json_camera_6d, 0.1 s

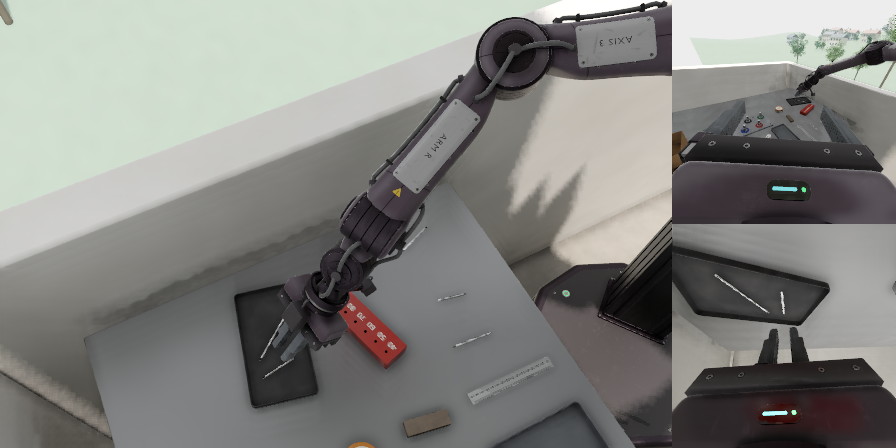R -83 200 1002, -49 69 53, 56 72 -42, 16. L 635 261 597, -98 -10 16, 17 -84 51, 110. Camera 1867, -1 -50 -87
{"right": {"position": [-0.083, 0.200, 1.002], "rotation": [0.674, -0.091, 0.733, 0.556, 0.716, -0.422], "gripper": 0.016}, "left": {"position": [0.635, 0.261, 0.597], "rotation": [-0.081, -0.528, -0.845, 0.171, -0.843, 0.510], "gripper": 0.110}}

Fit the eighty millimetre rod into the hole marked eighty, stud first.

{"right": {"position": [-0.070, 0.183, 0.997], "rotation": [0.685, -0.133, 0.716, 0.568, 0.713, -0.411], "gripper": 0.030}, "left": {"position": [0.636, 0.261, 0.597], "rotation": [-0.080, -0.529, -0.845, 0.171, -0.843, 0.511], "gripper": 0.110}}
